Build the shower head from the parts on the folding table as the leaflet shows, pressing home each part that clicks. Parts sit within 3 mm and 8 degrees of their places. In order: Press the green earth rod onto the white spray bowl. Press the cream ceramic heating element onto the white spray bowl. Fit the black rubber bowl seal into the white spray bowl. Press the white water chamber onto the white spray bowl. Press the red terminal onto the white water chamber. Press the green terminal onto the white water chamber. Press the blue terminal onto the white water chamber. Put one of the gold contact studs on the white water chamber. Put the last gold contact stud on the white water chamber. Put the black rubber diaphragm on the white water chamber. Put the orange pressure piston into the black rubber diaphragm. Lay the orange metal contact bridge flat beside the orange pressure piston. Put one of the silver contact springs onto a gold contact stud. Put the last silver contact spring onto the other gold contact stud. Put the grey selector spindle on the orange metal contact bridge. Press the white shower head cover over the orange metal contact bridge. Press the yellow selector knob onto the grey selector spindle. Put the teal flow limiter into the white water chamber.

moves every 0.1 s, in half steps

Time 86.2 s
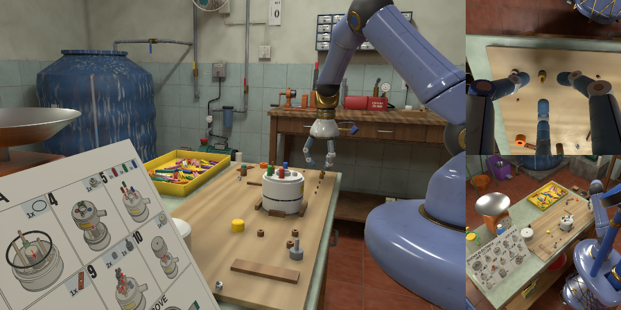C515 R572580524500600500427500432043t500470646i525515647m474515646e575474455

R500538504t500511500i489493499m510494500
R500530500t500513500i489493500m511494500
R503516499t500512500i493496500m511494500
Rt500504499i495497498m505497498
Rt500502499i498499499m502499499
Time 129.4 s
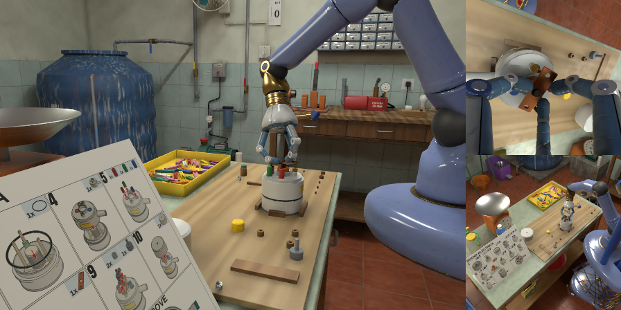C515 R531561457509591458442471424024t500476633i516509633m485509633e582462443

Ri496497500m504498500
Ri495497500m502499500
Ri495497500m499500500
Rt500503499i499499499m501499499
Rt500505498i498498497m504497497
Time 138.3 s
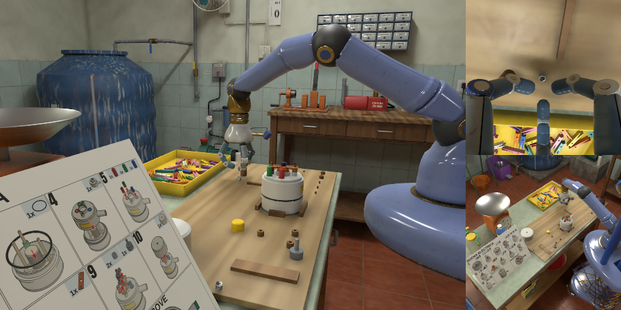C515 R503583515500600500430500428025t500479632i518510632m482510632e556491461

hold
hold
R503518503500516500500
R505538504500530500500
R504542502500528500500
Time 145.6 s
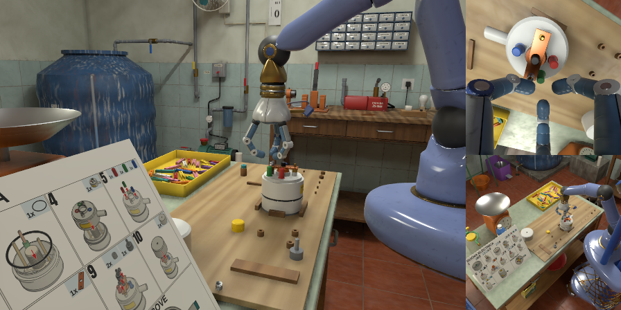C515 R521558453499600500457500410026t500479632i518511632m482510632e590458432

R466516401500506500500
R466524401500506500500
R465526403500506500500e476524452
R467526404e474528451
R467528404499504502500e475530454
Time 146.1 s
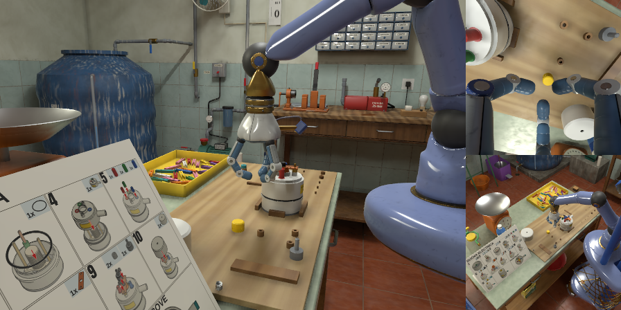C515 R512564427500600501453501412026t500479632i518511632m482510632e585463420

R466528406499506502500e474532455
R465530403e472536455
R467530404499504502500e474540455
R466530406499506502500e474542455
R466530406e473546457
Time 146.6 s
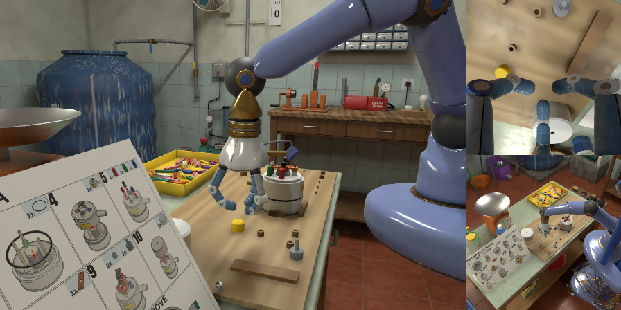C515 R503572402500600501449501414026t500479632i518511632m482510632e578474408

R465532403497504501500e471552456
R466532406497506501500
R467532408499506502500
R468532411499506502500
R473526424
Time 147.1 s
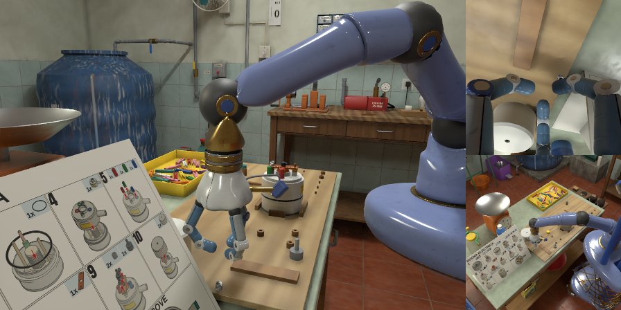C515 R496580378501600501445501417026t500479632i518511632m482510632e570489397

R479518444499504502500
R487510470
hold
hold
hold
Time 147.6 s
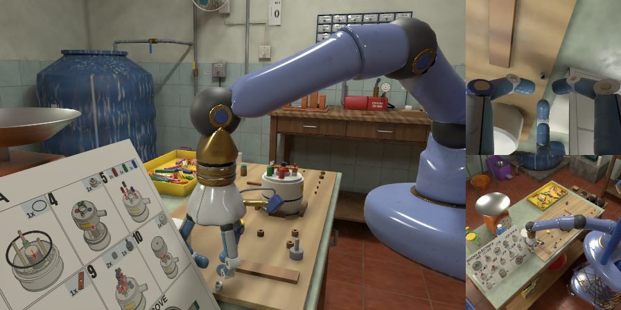C515 R493582372500600500444501417026t500479632i518511632m482510632e568496395

hold
hold
hold
R499498502
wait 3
R504520500
R509538500
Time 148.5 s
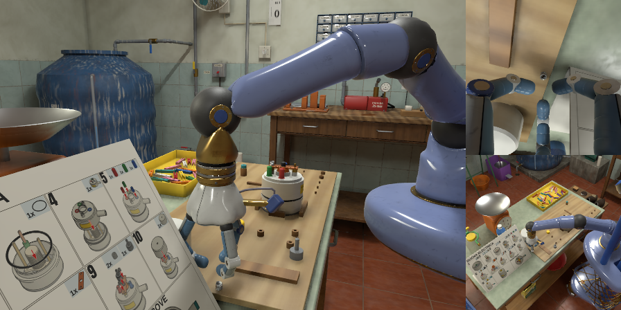C515 R494583372500600500444500417026t500479632i518511632m482510632e568496395

R506540501
R504530502
R502518501
hold
hold
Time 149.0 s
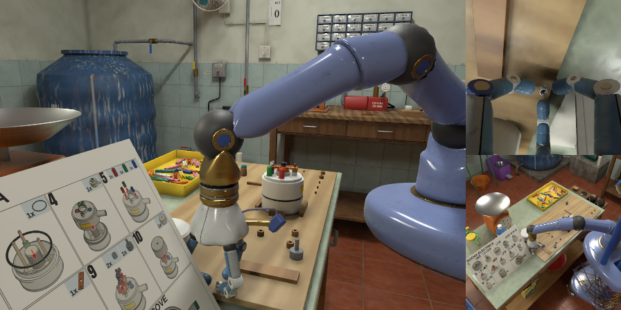C515 R495590372500600500444500417026t500479632i518511632m482510632e567498394

hold
Rt500505500i496498500m504498500
hold
Ri496498500m504498500
Rt500504500i496497500m504498500
Ri496497500m504498500
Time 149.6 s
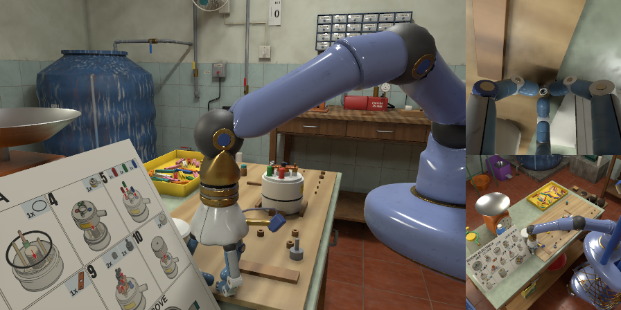C515 R494590372500600500444500417016t500485632i514508632m486508632e567498394

Rt500503500i496497500m504498500
Rt500504500i496498500m504498500
Rt500504500i496498500m504498500
Rt500504500i496498500m504497500
Rt500500499i498499499m502499499
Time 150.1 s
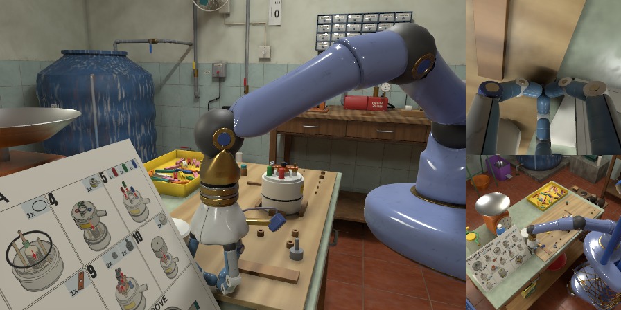C515 R494590372500600500444500417006t500489633i510505633m491506633e567498394

Rt500502497i496498496m504497496
Rt500503497i495497496
hold
Rt500503498i496498497
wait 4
R500502500
hold
hold
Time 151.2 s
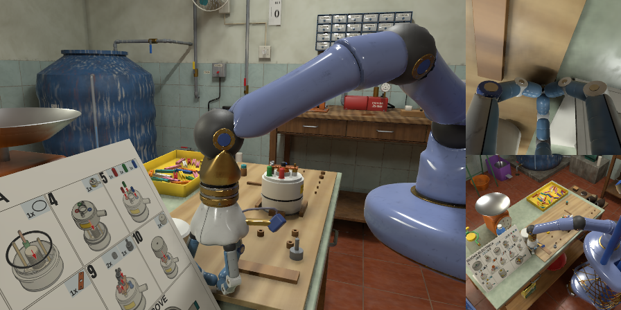C515 R494590372500600500444500417006t500489632i510505632m490505633e567498394

R510488516500498500500
R519472535500494500500e520458509
R534462561500490500500e531436518
R543462581500490500500e534428531
R548462592501490498500e537426541
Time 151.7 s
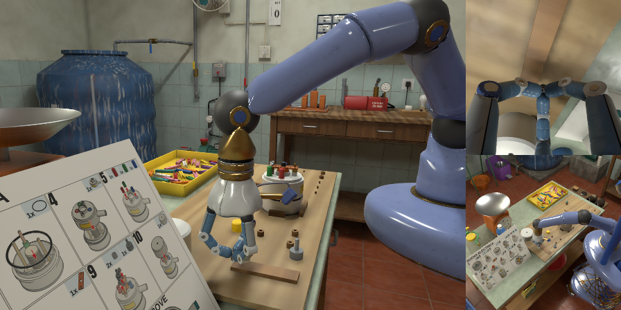C515 R502583386499600500449499414006t500489632i509505632m491505633e573486398

R549462595501490498500e536430542
R548462592501488498500e535438544
R548462592501490498500e536442547
R549462595501490498500e537446550
R548462592501490498500e537450550
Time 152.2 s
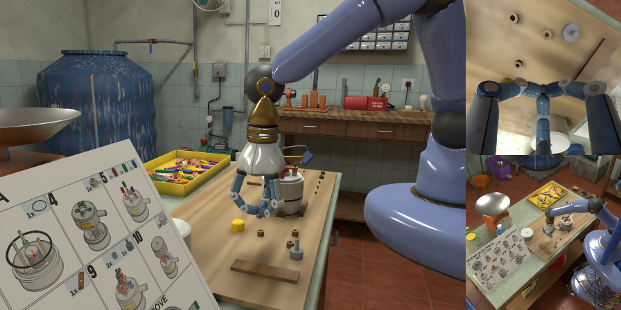C515 R514573410499600499458499409006t500489632i509505632m491505633e583469411

R548462594501490498500e539456550
R548464594501490498500
R548464594501490498500
R548464594501490498500
R548464592503490497500
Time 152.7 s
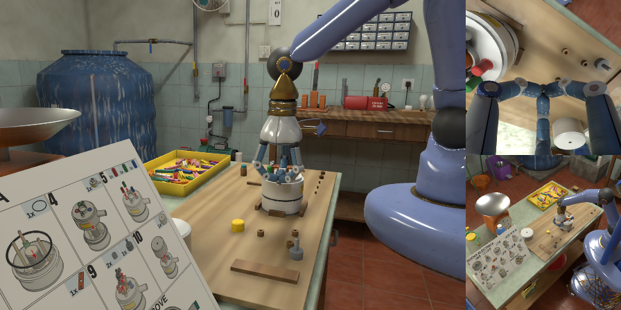C515 R526564434499600499466499406006t500489632i509505632m491505633e593458425

R548464594503490497500
R548466594501490498500
R546472589501488498500
R536484571501490498500
R524498548501494498500
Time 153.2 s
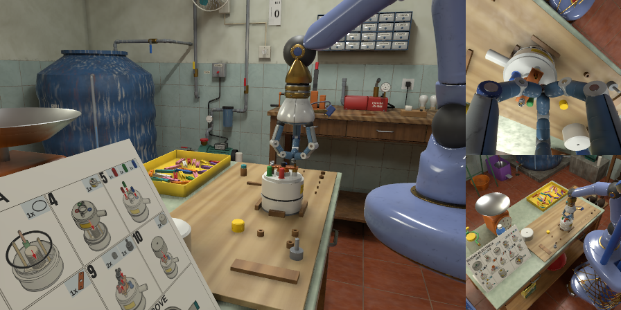C515 R536557456499600499475499403006t500489632i509505632m491505633e604453437

R513504525
hold
hold
hold
R499502502502500501500
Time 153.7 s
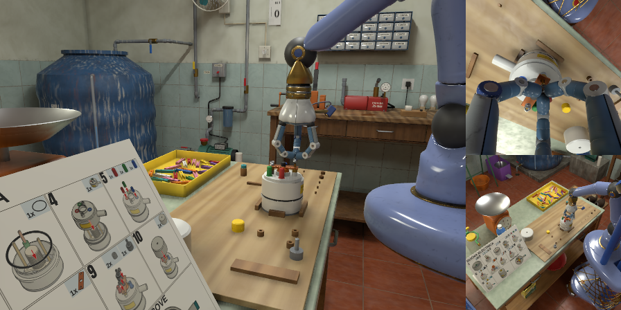C515 R537558458500600500475500403006t500489632i509505632m491505633e604452438

R497508501
R500516500
R500520500e485504489
R500514500
hold
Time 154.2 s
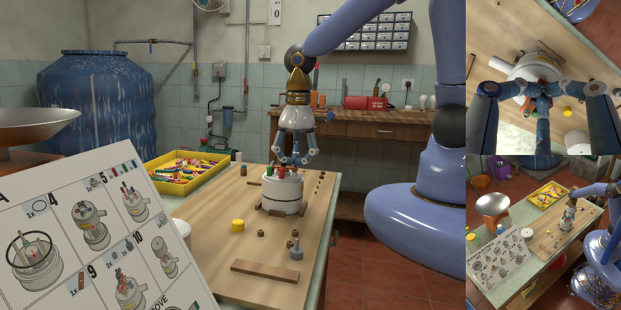C515 R537561458500600500475500403006t500489632i510505632m491505632e601453436

hold
Ri497498498m504498498
Rt500501499i499499499m502499499
Rt500499500i501500500m499500500
Ri501501500m499501500
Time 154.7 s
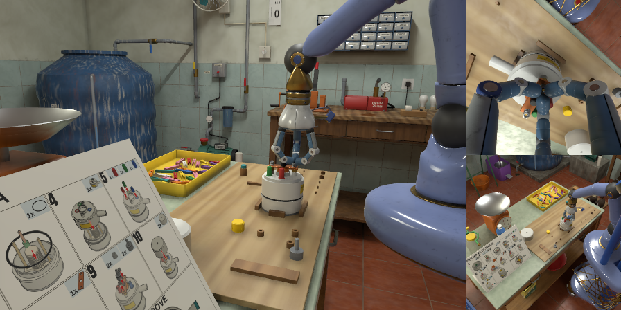C515 R537561458499600500475500403007t500488632i510505632m490505632e601453436

Rt500498500i502501500m498501500
Rt500496500i503502500m496502500
Rt500493500i507504500m493504500
hold
hold
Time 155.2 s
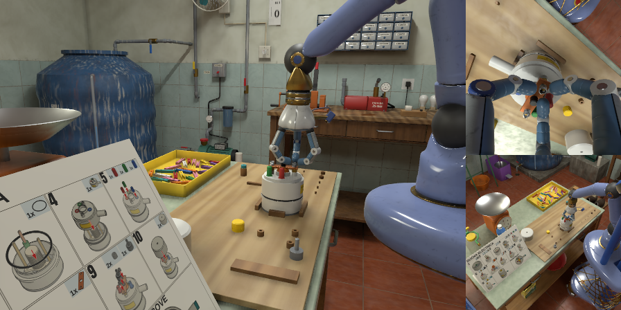C515 R537561458499600500475500403021t500481632i516509632m484509632e601453436

hold
hold
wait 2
R500480496500502500500t500496500i503502500m496503500
R498466486500508500500t500491500i508505500m492505500
R497472468500518500500
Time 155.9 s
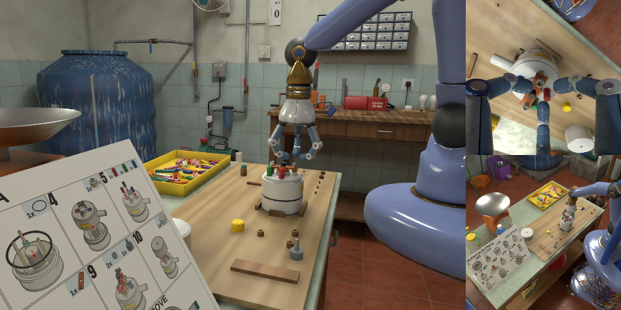C515 R537557456499600500471500404035t500474632i522512632m478513632e604452437

R493494448500530500500
R489508436500536500500
R490514430498536499500
R490518425498536499500
R489522423500538500500
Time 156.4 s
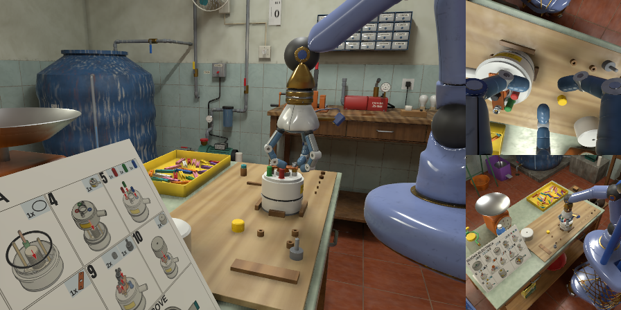C515 R535560438500600500443500418042t500471632i525514633m475514633e603453432

R490524421500536500500
R490526421499536502500e484514453
R490528421499536502500e483516451
R488528420499536502500e482520452
R489530423497536501500
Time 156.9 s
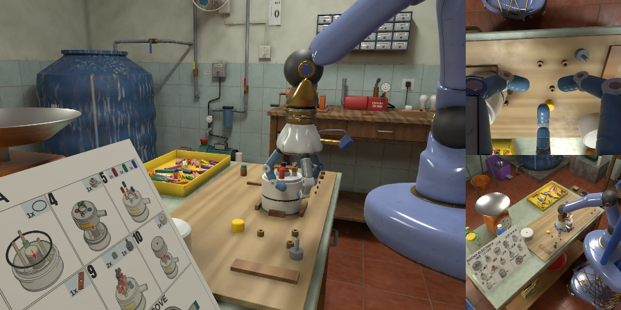C515 R532567417500600501419500441042t500471632i525514633m475514633e599457420

R490530425498536499500
R491530428500536500500
R490530434499534502500
R492528444499532502500
R494524460497526501500
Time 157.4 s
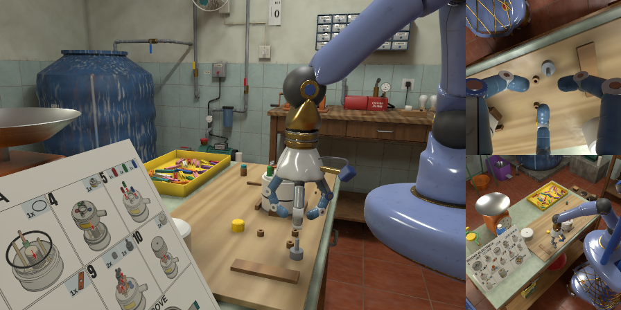C515 R530575400500600501405501469042t500471632i525514633m475514633e595463408

R496514479
R499506493
R500500500500500500500
hold
hold
R502516501
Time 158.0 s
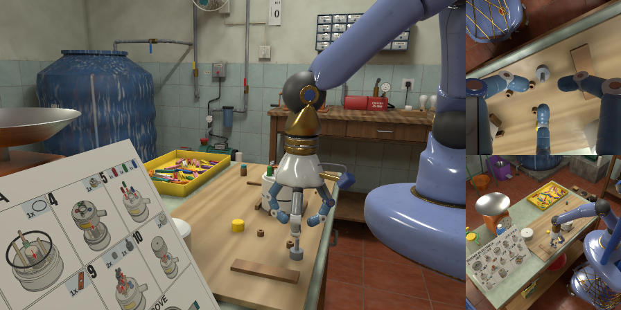C515 R530577398500600500404500473042t500471632i525514633m475514633e594465406

R502536501
R503548499e482520481
R502548501e480522480
R502540501
R500530500
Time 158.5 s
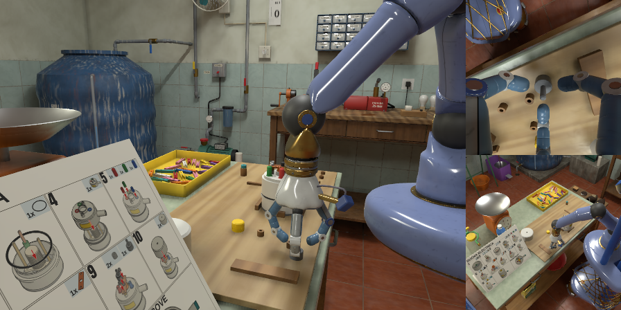C515 R530587398501600500404501473042t500471632i525514633m475514633e589469402

R500514500
R500504500
hold
hold
Rt500506500i496498500m504498500
hold
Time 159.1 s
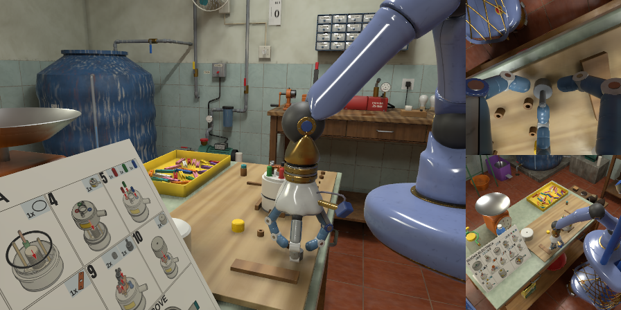C515 R530589398500600500404500472038t500474632i524514633m476514633e588470402

Ri496498500m504498500
Rt500503500i496498500m504497500
Ri496498500m504497500
Rt500502500i496497500m504497500
Rt500503500i496497500m505498500
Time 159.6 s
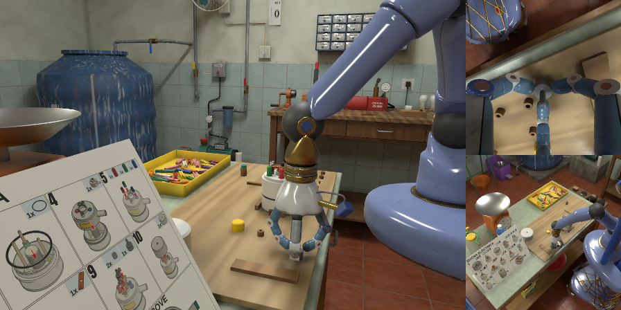C515 R530589398500600500404500472025t500479632i518510633m482510633e588470402

Rt500503500i496497500m505498500
Rt500503500i496498500m505498500
Rt500499500i499500500m501500500
Rt500501499i497499498m503498498
Rt500502498i495497496m505497496
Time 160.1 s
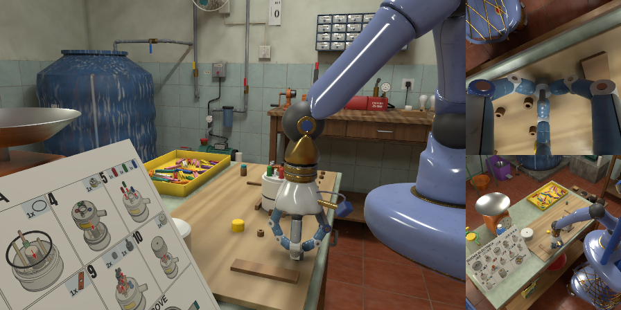C515 R530589398500600500404500472020t500480632i515509632m485509633e588470402

hold
Rt500504498
hold
Ri495497498
hold
R502490505
R502470516
R500452535t500503498i496498497m504498498
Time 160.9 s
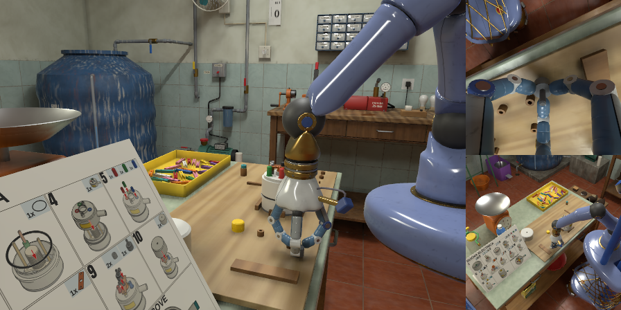C515 R530587399500600500404500472020t500480632i515509633m486508632e590468403

R500444559
R500442577i495497497
R502444582m504497498
R503446587
R502448589t500504498e519476541
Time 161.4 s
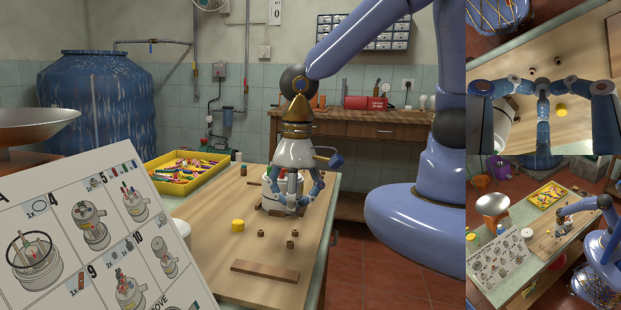C515 R530572418500600500404500472020t500480632i515509633m485508633e595460416

R502450589e518480539
R501452590e515484540
R500454592e511486538
R500456592e509488535
R500458592e504492530
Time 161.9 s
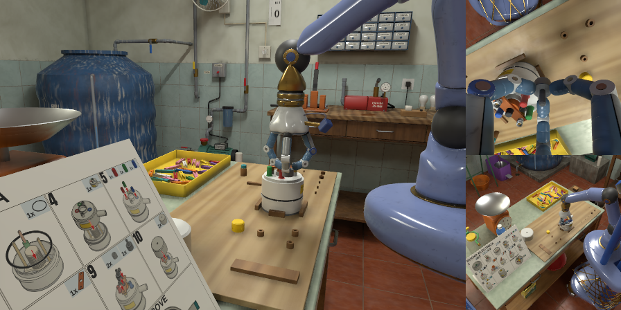C515 R530560442500600500404500472020t500480632i515509633m485508633e598455426

R500464592
R500478579
R499500556
R501512531
R501510512
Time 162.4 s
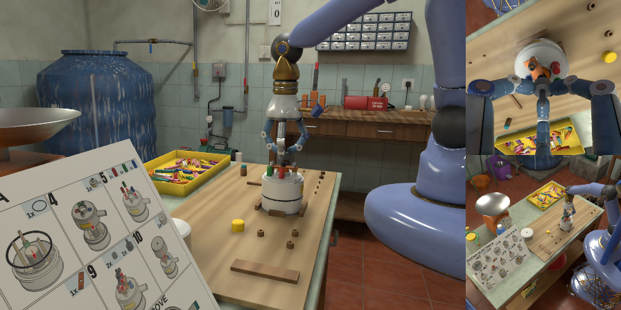C515 R530556459500600500404500472020t500481632i515509633m485508633e596456431

hold
hold
hold
R500500500499500502500
R500502500501500503500
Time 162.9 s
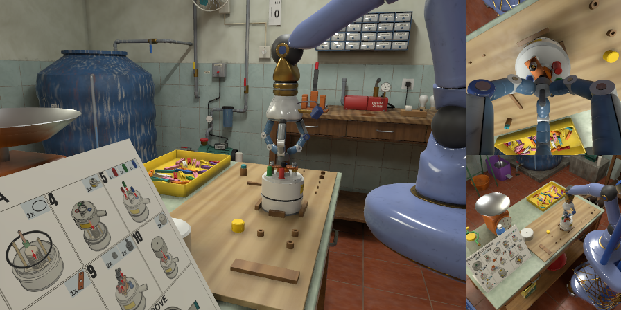C515 R530556460500600500404500472020t500481632i515509633m485508633e596456431

R500504500503500503500
R501510498504500502500
R500518500i496496497m505498497
R500518500
hold
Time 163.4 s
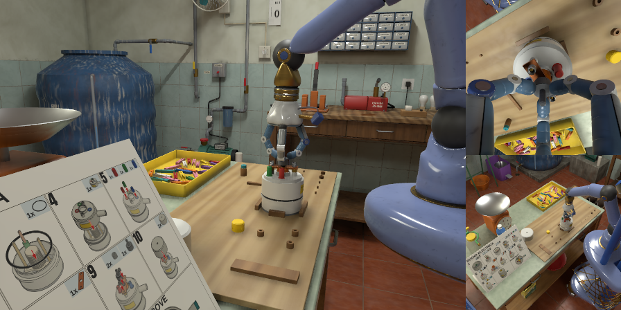C515 R530560460499600502404499472020t500480632i515508633m486508633e595456430

Rt500503499i497497498m503499499
hold
hold
Rt500501499i498499499m501499499
Rt500500499i499500500m500500499
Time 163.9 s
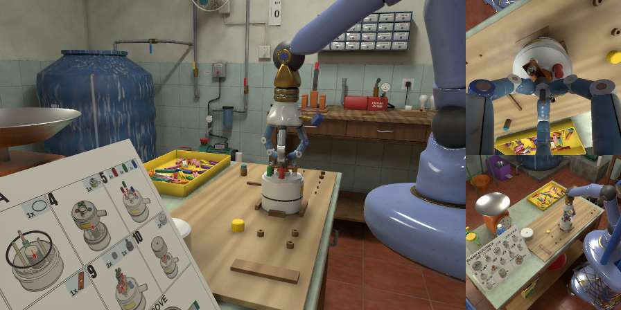C515 R530560460498600502404499472020t500481633i516508633m486509633e595456430

Rt500499500i501501500m499500500
Rt500498500i502501500m498501500
Rt500497500i503502500m497502500
Rt500492500i507504500m492505500
Rt500494500i507504500m492505500
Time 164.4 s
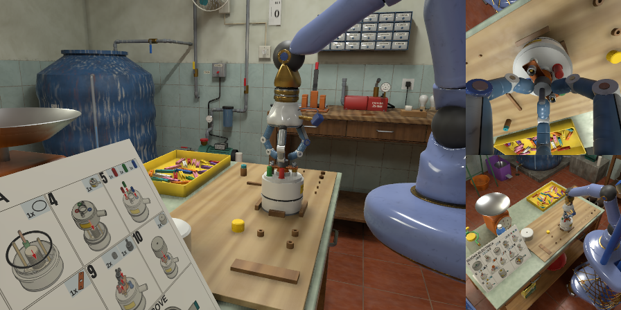C515 R530560460498600502404499472028t500476632i519510633m482510633e595456430

hold
hold
Rm499500500
hold
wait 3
R500480500
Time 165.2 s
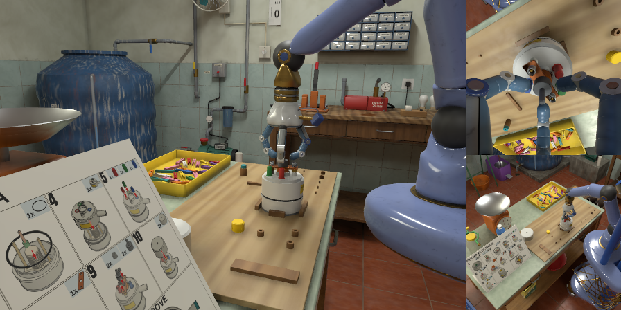C515 R530560460498600502404499472039t500472632i524513633m476514633e595456430

R500458500
R500450500
R500456500
R499472502
hold
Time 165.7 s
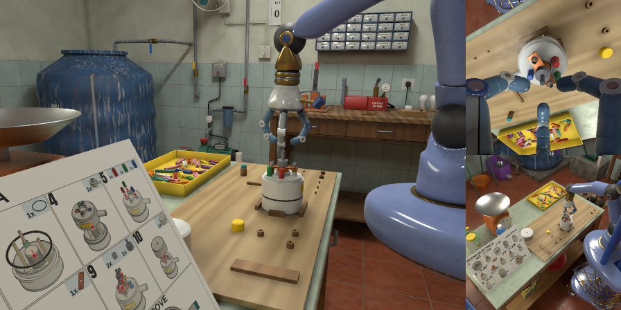C515 R530550460498600502404499472039t500472632i524513633m476514633e601454433

hold
hold
R502500501
R503500503 B499502500
R505500509 B498505500
R505500513 B498507500
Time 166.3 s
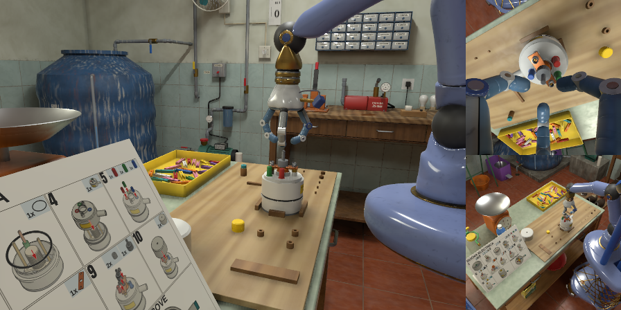C515 R530550460498600502404499472039t500472632i524513633m476514633e601454432

R505500518 B497509500
R507500523 B496511500
R510500522 B496512500
R510500526 B496513500
R510500531e497500501 B495515500
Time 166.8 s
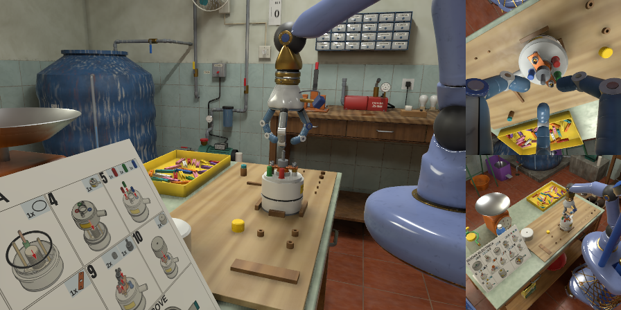C515 R530550460498600502404499472039t500472632i524513633m476514633e599453429

R511498529 B494516501
R510498526 B495515501
R511500529 B495514500
R509500528 B495514500
R510500522 B496513500
